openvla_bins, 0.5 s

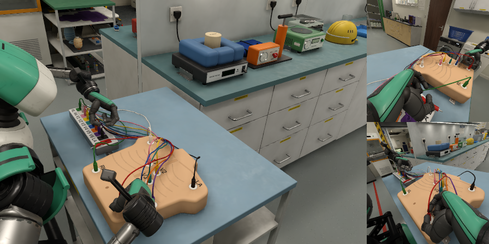R -170 204 784, -65 43 62, 42 -48 77, 0, tips 19 35 106, 20 56 102, 6 43 74, -10 41 66, -21 39 60. L -276 20 1039, -3 97 -26, -100 -3 -2, 5, tips 18 -32 106, 18 -61 108, 7 -44 74, -10 -40 65, -21 -39 60. Base. Camera 1523, 5 -84 -53

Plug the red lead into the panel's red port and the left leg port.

128 130 129 128 128 128 0 131 145 115 131 113 118 129 128 124 128 128 125 129 128 125 128 128 128 128 128 128 14 128 128 128 128 128 128 128 128 128 128 128 128 128 128 128 128 128 128
